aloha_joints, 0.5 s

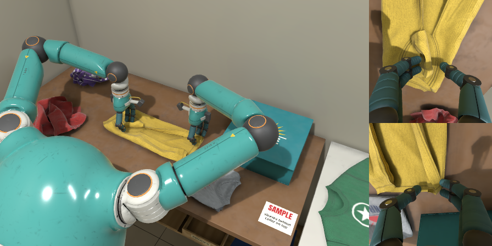R joints 133 70 -93 108 104 -80 64, 510 -168 28, 2 0 -100, 100 0 2, 36, tips 0 -27 145, 12 26 146, -12 26 146. L joints 132 64 -86 120 -76 82 -85, 436 99 34, 1 -1 -100, -98 -21 -1, 36, tips 0 27 146, 12 -26 146, -12 -26 146. Torso joints 306. Base. Camera -275 -545 897, 64 35 -68, 48 -88 0
[2.312, 1.122, -1.505, 2.098, -1.330, 1.422, -1.479, 0.29, 0.000, 0.027, 0.146, 0.012, -0.026, 0.146, -0.012, -0.026, 0.146, 2.314, 1.230, -1.617, 1.891, 1.810, -1.402, 1.117, 0.29, 0.000, -0.027, 0.145, 0.012, 0.026, 0.146, -0.012, 0.026, 0.146, 0.306, 0.000, 0.000, 0.000]

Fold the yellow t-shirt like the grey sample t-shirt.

[2.299, 1.112, -1.492, 2.082, -1.240, 1.449, -1.498, 0.29, 0.000, 0.028, 0.146, 0.012, -0.026, 0.146, -0.012, -0.026, 0.146, 2.310, 1.225, -1.617, 1.877, 1.893, -1.445, 1.097, 0.29, 0.000, -0.027, 0.145, 0.012, 0.026, 0.146, -0.012, 0.027, 0.146, 0.306, 0.000, 0.000, 0.000]
